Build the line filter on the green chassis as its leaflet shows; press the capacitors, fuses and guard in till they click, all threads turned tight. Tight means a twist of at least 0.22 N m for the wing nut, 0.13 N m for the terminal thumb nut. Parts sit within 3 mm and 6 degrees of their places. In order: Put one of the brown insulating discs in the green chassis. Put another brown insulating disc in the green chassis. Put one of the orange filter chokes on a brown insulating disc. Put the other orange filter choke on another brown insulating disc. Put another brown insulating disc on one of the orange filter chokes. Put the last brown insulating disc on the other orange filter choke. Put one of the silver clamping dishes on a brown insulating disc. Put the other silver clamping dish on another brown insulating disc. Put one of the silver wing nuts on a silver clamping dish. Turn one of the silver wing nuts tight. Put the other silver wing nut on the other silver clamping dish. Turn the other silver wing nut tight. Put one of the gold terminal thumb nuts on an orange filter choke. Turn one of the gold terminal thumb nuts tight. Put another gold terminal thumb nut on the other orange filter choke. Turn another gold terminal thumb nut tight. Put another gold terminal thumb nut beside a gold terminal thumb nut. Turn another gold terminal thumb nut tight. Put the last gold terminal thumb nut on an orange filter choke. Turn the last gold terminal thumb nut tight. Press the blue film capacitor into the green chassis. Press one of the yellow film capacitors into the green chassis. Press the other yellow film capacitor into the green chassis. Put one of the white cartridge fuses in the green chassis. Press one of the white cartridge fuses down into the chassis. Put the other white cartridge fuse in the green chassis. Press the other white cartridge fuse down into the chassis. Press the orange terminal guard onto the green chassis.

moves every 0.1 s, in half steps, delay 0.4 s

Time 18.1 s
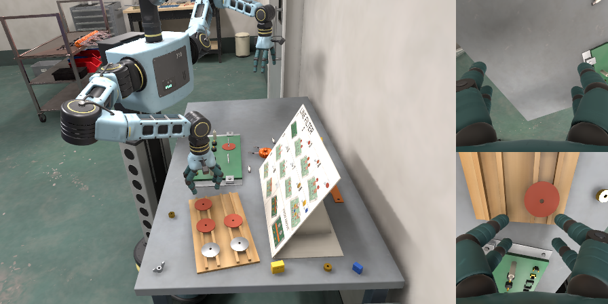C532 R475662456501600501402501479057t519463630i519536631m481536631r481463631e405585431 L541613615500600500451500413112t519566631i519434631m481434631r481566631e478543657

hold
hold
R498514499
R500532500e513500498
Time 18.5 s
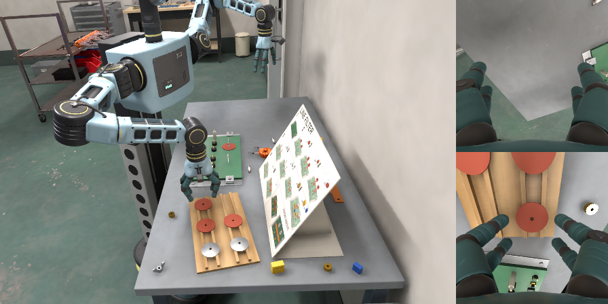C532 R474663452500600500402500483057t519463630i519536631m481536631r481463631e404586431 L541614615500600500451500413112t519566631i519434631m481434631r481566631e478543657

R500548500
R500552500
R497546501
R497532501
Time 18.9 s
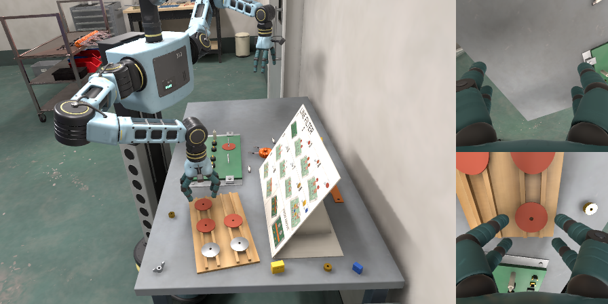C532 R474664452500600500402500483057t519463630i519536631m481536631r481463631e405586431 L541614615500600500451500413112t519566631i519434631m481434631r481566631e478543657

R497516501
hold
hold
Rt500506500i500494500m500494500r500506500
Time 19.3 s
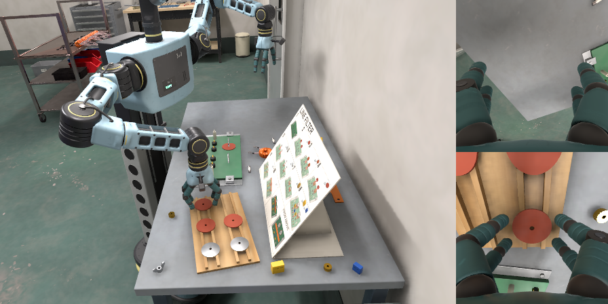C532 R474672452499600500402499483057t519463630i519536631m481536631r481463631e408587430 L541614615500600500451500413112t519566631i519434631m481434631r481566631e478543657

Rt500512500i500488500m500488500r500512500
Rt500512500i500488500m500488500r500512500
Rt500501500i500497500m500497500r500503500
Rt499502500i500494499m500493499r500506499
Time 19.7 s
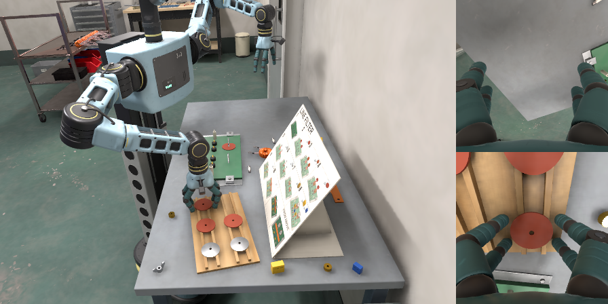C532 R474674452500600500402500483055t519465630i519535631m481536631r481464631e408588430 L541614615500600500451500413112t519566631i519434631m481434631r481566631e478543657

Rt499504499i500491498m500490498r500508498
hold
Ri500492498m500491498
hold
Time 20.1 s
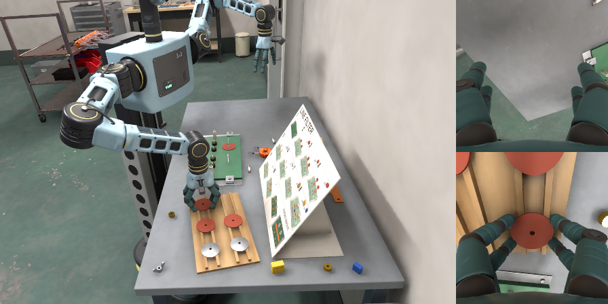C532 R474674452500600500402500483043t519470631i519530631m481530631r481470631e408588430 L541614615500600500451500413112t519566631i519434631m481434631r481566631e478543657

hold
R499476502
R502452508500496500500
R513424538500486500500
R524414574500470500500
R537430615500454500500e573478501
R545460640500444500500e612484510
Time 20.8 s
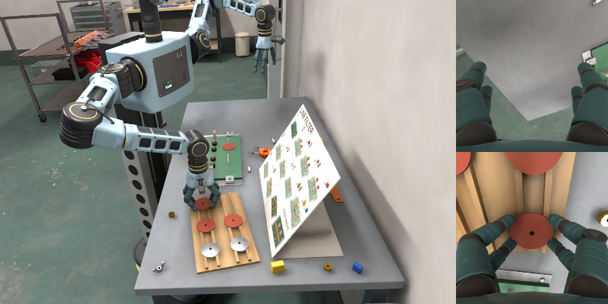C532 R474671452500600500402500482042t519471631i519528631m481530631r481470631e407587430 L541614615500600500451500413112t519566631i519434631m481434631r481566631e478543657

R551484655502438501500e637490520
R552496660502436501500e648496536
R551498662502436501500e653502555
R550500659501436498500e649506571
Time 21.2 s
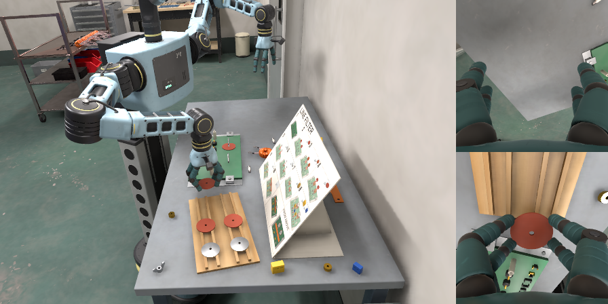C532 R480659468500600499408500461041t519471631i519528631m481529631r481470631e417583431 L541613615500600500451500413112t519566631i519434631m481434631r481566631e479543657

R544504646503442499500e629508576
R539510627503450499500
R527516588503464499500
R515522553504478498500
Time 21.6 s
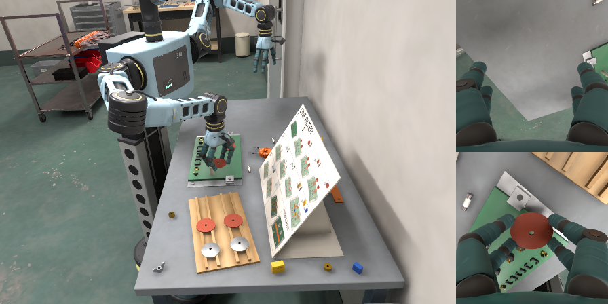C532 R489658495499600499429499430041t519471631i519528631m481529631r481470631e443583439 L541614615500600500451500413112t519566631i519434631m481434631r481566631e478543657

R505516524
hold
R497502501
hold
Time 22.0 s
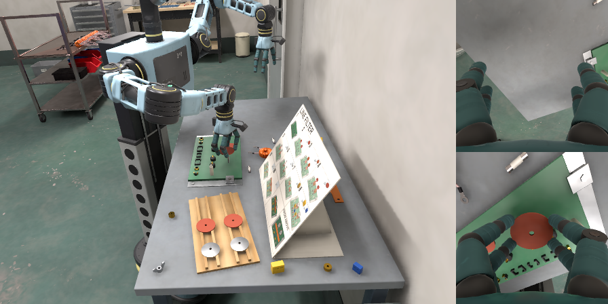C532 R495660513499600499448499415041t519471631i519528631m481529631r481470631e457585450 L541614615500600500451500413112t519566631i519434631m481434631r481566631e478543657

hold
Rt500505499i500494499
hold
R497500498
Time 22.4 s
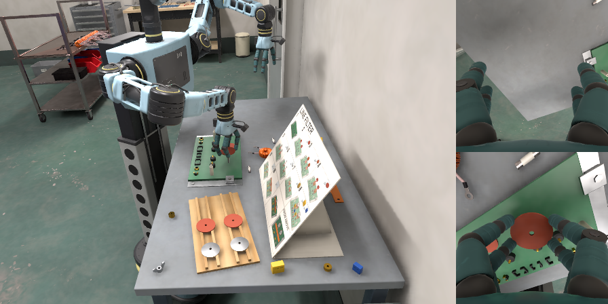C532 R495662514500600500449500414041t519471631i519528631m481529631r481470631e458586450 L541614615500600500451500413112t519566631i519434631m481434631r481566631e478543657

hold
hold
R498500499
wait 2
R497502498
R497506498
R497508498
R498510499
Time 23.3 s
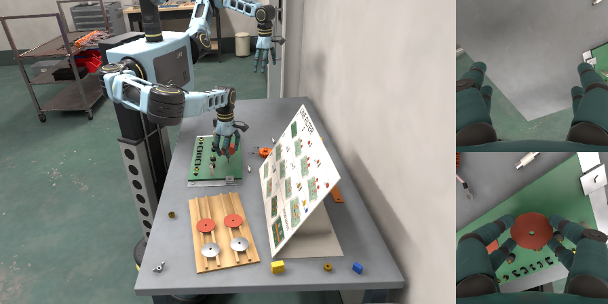C532 R495662514500600500449500414041t519471631i519529631m481529631r481470631e458586450 L541614615500600500451500413112t519566631i519434631m481434631r481566631e478543657

R498514499
R498520499
R498526499
R498530499
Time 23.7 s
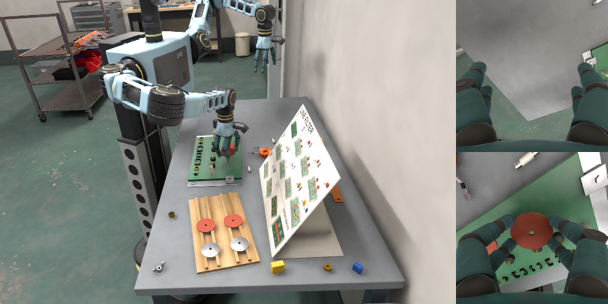C532 R495663513500600500449500414041t519471631i519529631m481529631r481470631e458587450 L541614615500600500451500413112t519566631i519434631m481434631r481566631e478543657

R496532500
R496530500
R497524501
R498518499
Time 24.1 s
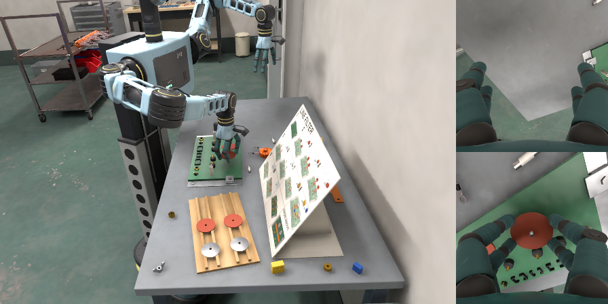C532 R495667513500600500449500414041t519471631i519529631m481529631r481470631e458589451 L541614615500600500451500413112t519566631i519434631m481434631r481566631e478543657

hold
hold
hold
hold
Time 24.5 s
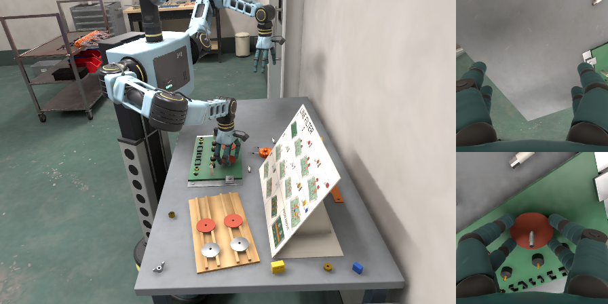C532 R495672513500600500449500414041t519471631i519529631m481529631r481470631e459591451 L541614615500600500451500413112t519566631i519434631m481434631r481566631e478543657

Rt500502499i500497499m500496499r500504499
Rt500501500i500501500m500501500r500501500
Rt500498500i500502500m500502500r500498500
Rt500496500i500504500m500504500r500496500
Rt500494500i500506500m500505500r500494500
Rt500495500
Rr500497500
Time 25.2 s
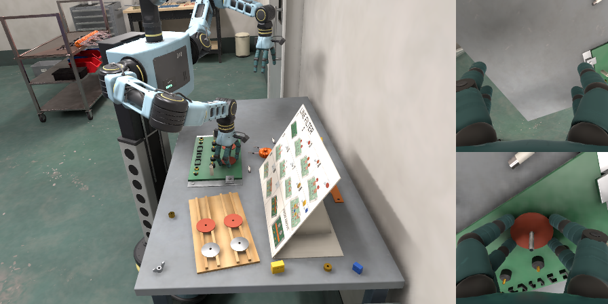C532 R495673513500600500449500414044t519471630i519530631m481531631r481469631e458592451 L541614615500600500451500413112t519566631i519434631m481434631r481566631e478543657

Rm500501500r500499500
R497484498
R494460494
R478432473
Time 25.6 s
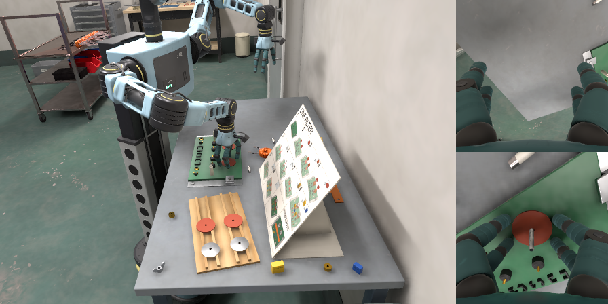C532 R495673513500600500449500414055t519464630i519536631m481536631r481464631e458592451 L541614615500600500451500413112t519566631i519434631m481434631r481566631e478543657

R455412439
R429412403
R410430373499500502500e356454413
R399450360e329470423
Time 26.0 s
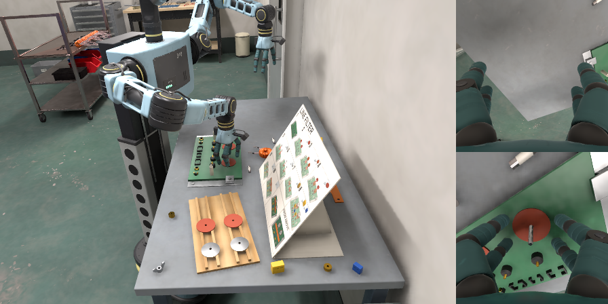C532 R495667512500600500449501414056t519464630i519536631m481536631r481464631e457589449 L541614615500600500451500413112t519566631i519434631m481434631r481566631e478543657

R395462355e308484440
R393468354e290498463
R393470354
R392470356
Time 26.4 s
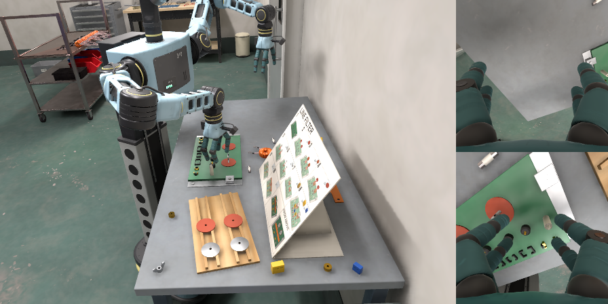C532 R482654493501600501449501414056t519464630i519536631m481536631r481464631e434581435 L541614615500600500451500413112t519566631i519434631m481434631r481566631e478543657

R392472356
R392470356
R393470354
R403474369e392536569
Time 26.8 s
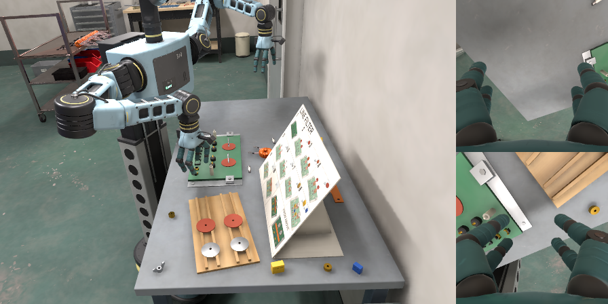C532 R464649468501600501449502414056t519464630i519536631m481536631r481464631e397582432 L541614615500600500451500413112t519566631i519434631m481434631r481566631e478543657

R421480393e427524552
R447486429e460516532
Re482508515
hold
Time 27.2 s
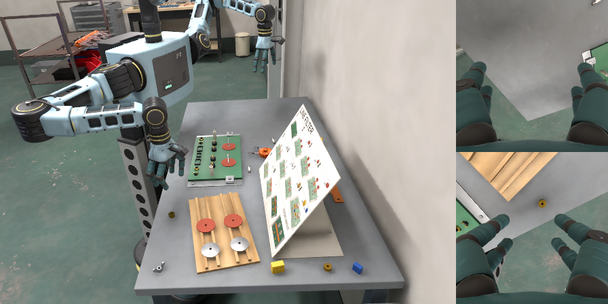C532 R447644444501600501449501414056t519464630i519536631m481536631r481464631e370588443 L541613615500600500451500413112t519566631i519434631m481434631r481566631e479543657

R497500498
hold
hold
L499500502
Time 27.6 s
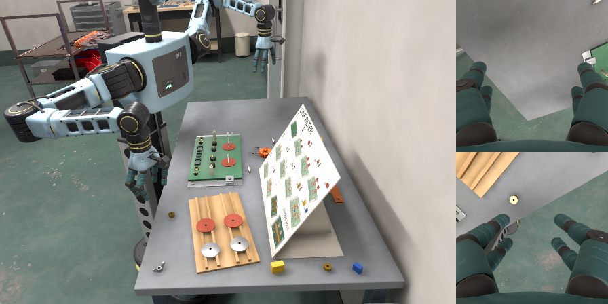C532 R440642435500600501449501414056t519464630i519536631m481536631r481464631e365591447 L541613615500600500451500413112t519566631i519434631m481434631r481566631e479543657

L503506502499506497500
L510516503496514491500
L520528502494524483500e494526518
L527538497493536473500e492538525
L535548488491552464500e492552533
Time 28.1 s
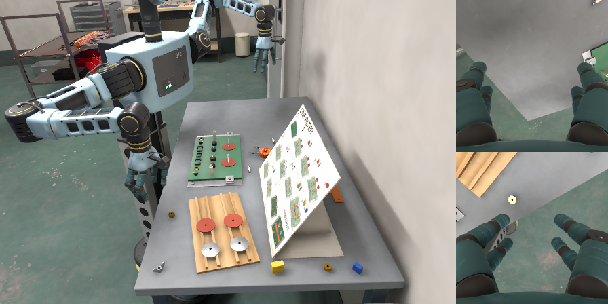C532 R440642435500600500449500414056t519464630i519536631m481536631r481464631e365591447 L541614615500600500451500413112t519566631i519434631m481434631r481566631e479543657

L541552470491568455500e493560535
L544552445490584446500e498572536
L542546409488600433500e502582536
L537528371489616417500e510588531
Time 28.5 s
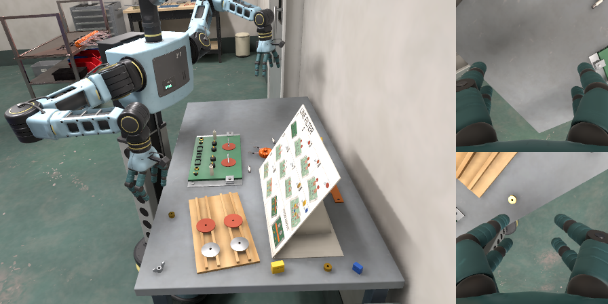C532 R440642435500600500449500414056t519464630i519536631m481536631r481464631e365591447 L546620614513599495435504424112t519566631i519434631m481434631r481566631e478549660

L543488347498630397500e520584526
L560436347513634371500e528576516
L568394357526630348500e535564507
L557382371531618340500e539556500
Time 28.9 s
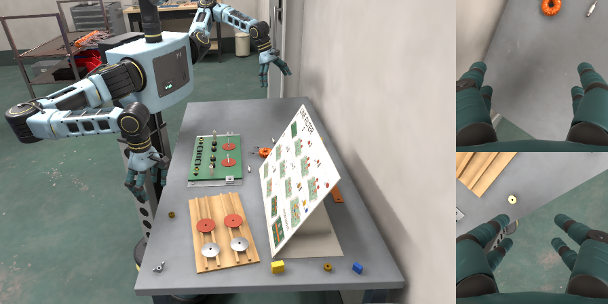C532 R440642435500600500449500414056t519464630i519536631m481536631r481464631e365591447 L554628601539588474410530467112t519566631i519434631m481434631r481566631e479562666

L533396385531606344500e542548495
Re497494501 L500426393531600353500
L463454397533600357500
L417462389534610351500
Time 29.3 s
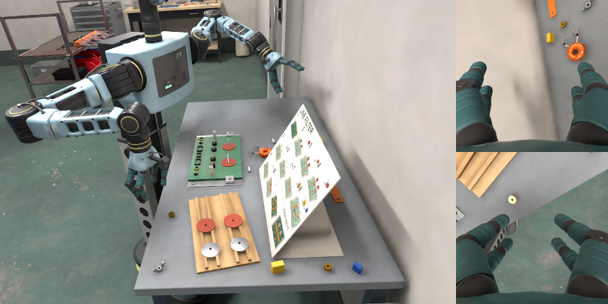C532 R440642435500600500449500414056t519464630i519536631m481536631r481464631e365591447 L566614575563550441461587531112t519566631i519434631m481434631r481566631e485574668

Re502498501 L369462384533622336500e562538474
L332474395532634326500e569530466
L321510425534640323500e573518459
L342556470539638331500e570504455
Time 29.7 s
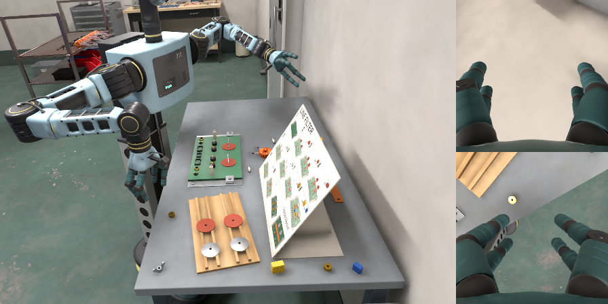C532 R440642435500600500449500414056t519464630i519536631m481536631r481464631e365590447 L562602556544514411560569541112t519566631i519434631m481434631r481566631e494581666

L385594514547634342500
L439612552555626356500
L494608582563614370500
Re498500499 L537590598568602384500e543446458
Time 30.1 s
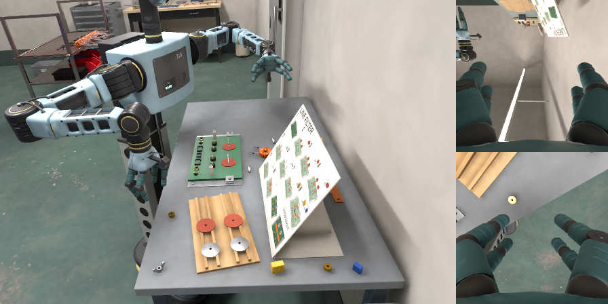C532 R440642435500600500449500414056t519464630i519536631m481536631r481464631e365590447 L532602541481521404594475476112t519566631i519434631m481434631r481566631e505585660

L567564607569586402500e534432462
L586538611571574412500e525422466
L597518615570564420500e517434471
L588494596562546439500e513452478
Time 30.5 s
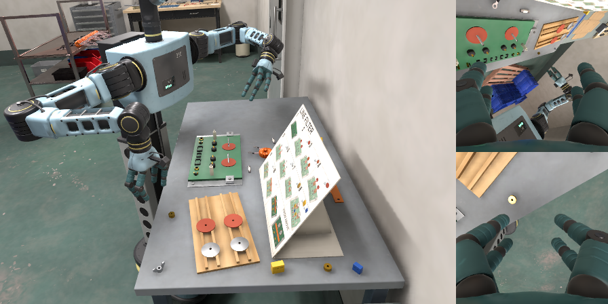C532 R440642435500600500449500414056t519464630i519536631m481536631r481464631e365590447 L526621552463572442519445419112t519566631i519434631m481434631r481566631e514584653

L565486571548530458500e511468481
L544486547533520471500e508478486
L525490529519510483500e503484490
Le501488494
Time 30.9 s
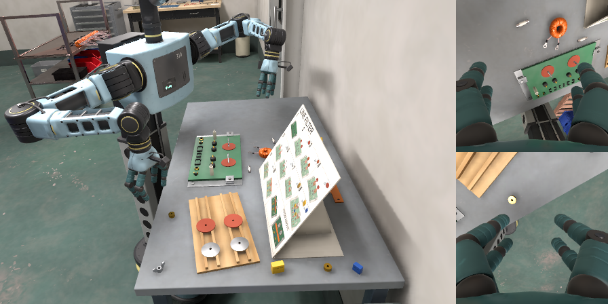C532 R440642435500600500449500414056t519464630i519536631m481536631r481464631e365591447 L541626570488598484467481408112t519566631i519434631m481434631r481566631e517573649

L501496505504500498500
L499498502
hold
hold
